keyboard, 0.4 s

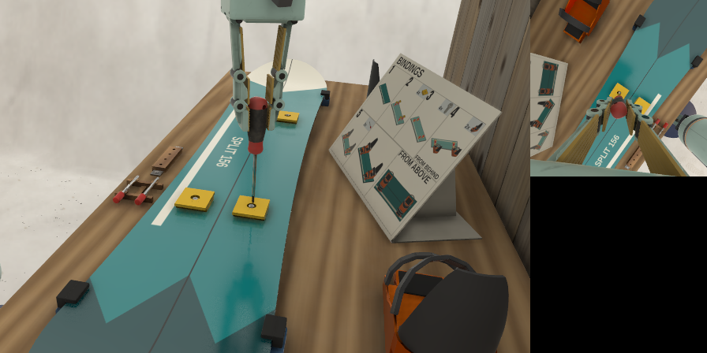R 5 290 798, 2 100 -3, -96 1 -27, 32. Base. Camera 483, 3 46 89, 100 -7 0

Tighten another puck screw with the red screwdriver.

> a3 s2 q34 x9
